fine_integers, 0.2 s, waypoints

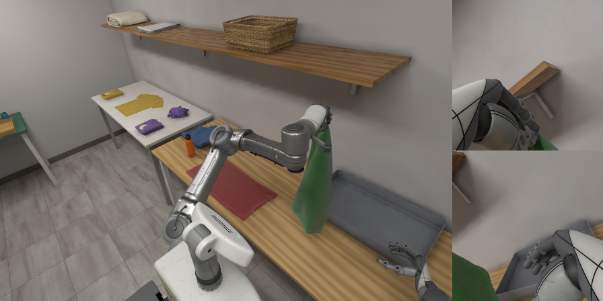R 594 -283 289, 9 95 -31, 100 -9 0, 63, tips 12 11 134, 25 90 135, 7 91 135, -11 91 131. L 652 47 659, 71 15 -69, -67 -15 -72, 0, tips 19 -50 132, 26 -61 136, 6 -61 135, -11 -55 132. Base. Camera -92 -326 1131, 50 64 -58, 74 -66 -9
59390,-28272,28907,-15199,-13842,-10954,6320,1212,1105,13376,2461,9036,13529,663,9053,13485,-1129,9105,13125,65199,4687,65859,-18950,15287,-6647,0,1857,-4962,13203,2638,-6137,13599,569,-6114,13516,-1135,-5502,13160,0,0,0

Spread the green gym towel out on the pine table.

59232,-28276,28810,-15006,-13976,-10821,6335,1240,1077,13378,2457,8965,13530,659,8986,13489,-1124,9038,13127,65088,5434,66227,-19588,14180,-6166,0,2047,-7286,11979,2180,-4229,12775,567,-5137,13029,-1136,-5496,13161,-3,-14,-1
